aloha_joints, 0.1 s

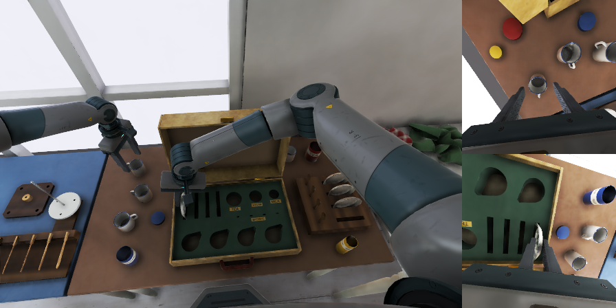R joints 74 3 -113 93 -110 57 -82, 477 134 80, 0 20 -98, 0 98 20, 19. L joints 76 40 -105 74 -95 63 -71, 670 338 90, 0 -1 -100, -95 31 0, 76. Torso joints 844. Base. Head -5 53. Camera 131 -4 801, 60 -6 -80, -9 -100 0
[1.319, 0.700, -1.835, 1.297, -1.653, 1.105, -1.247, 0.59, 1.294, 0.045, -1.969, 1.622, -1.927, 0.994, -1.428, 0.14, 0.844, 0.000, 0.000, 0.000, -0.092, 0.920]

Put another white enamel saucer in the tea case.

[1.317, 0.699, -1.835, 1.295, -1.653, 1.103, -1.247, 0.59, 1.359, 0.072, -1.950, 1.701, -1.888, 1.022, -1.402, 0.14, 0.845, 0.000, 0.000, 0.000, -0.092, 0.919]
